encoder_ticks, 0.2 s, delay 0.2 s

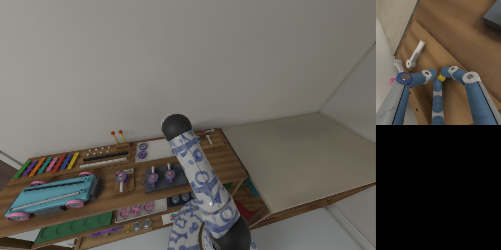R joints -24 48 -15 94 -42 54 -54, 562 -61 807, 6 -70 -72, -9 71 -70, 11, tips 0 -12 145, 13 6 146, -13 6 146. Torso joints 454. Base. Camera 22 133 1486, 73 -17 -66, -22 -98 0
1778,2594,1880,3122,1573,2667,1434,11,0,-12,145,13,6,146,-13,6,146,454,0,0,2048

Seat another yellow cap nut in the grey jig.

1684,2706,1820,3059,1525,2782,1549,0,0,-12,145,10,6,144,-8,5,144,454,0,0,2048
